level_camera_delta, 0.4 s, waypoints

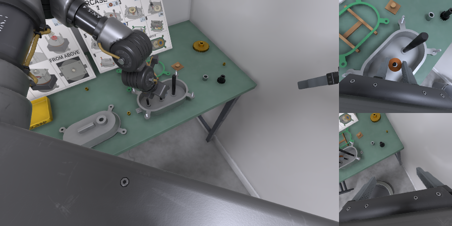R 403 310 277, -12 86 49, 97 0 22, 110. L -37 518 405, 26 87 42, 85 0 -52, 34. Base. Head 16 60. Camera 592, 0 87 50, 100 0 0

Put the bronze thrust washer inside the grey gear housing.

R499500500 L499535501500500500466
